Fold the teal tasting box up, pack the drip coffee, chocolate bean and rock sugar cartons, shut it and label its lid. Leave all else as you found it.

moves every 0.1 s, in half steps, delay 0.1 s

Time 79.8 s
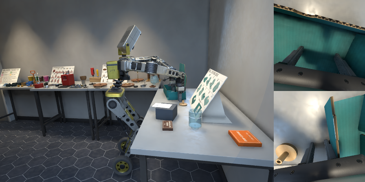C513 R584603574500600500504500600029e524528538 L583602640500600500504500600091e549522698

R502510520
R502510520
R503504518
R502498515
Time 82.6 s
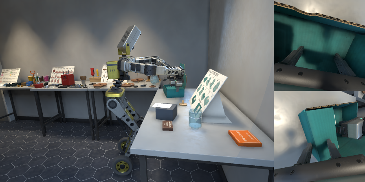C513 R585585605502583555503445583044e522530536 L583602640500600500504500600091e549522698

R502520501470500503500
R503516499468500502500
R503514499468500502500
R503514499471500501500
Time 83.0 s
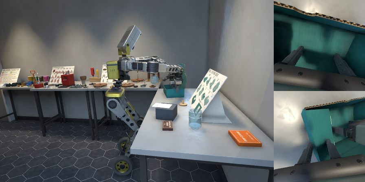C513 R585588606502593535504464593041e527526541 L583602640500600500504500600091e549522698

R503516499471500501500
R503518499471500501500
R502516501473500502500
R502516501474500501500e522484537
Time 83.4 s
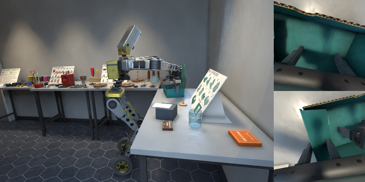C513 R585590606501599514504485599041e532523548 L583602640500600500504500600091e549522698

R503520499481500493497e514488523
R503522499489500487500e502494504
R503522499493500484500
R501522498492500481492
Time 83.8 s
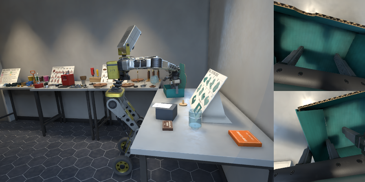C513 R585594606508600502504498600038e535521552 L583602640500600500504500600091e549522698

R501522494494500475500
R501524494498500468484
R501520491499500467500
R495520497500500469490
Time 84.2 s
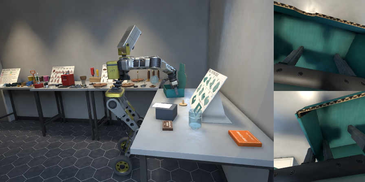C513 R586596603530596498504500600018e532520548 L583602640500600500504500600091e549522698

R494520494499500471491
R493520496498500473494
R493518496498500485495
R494518499499500497495
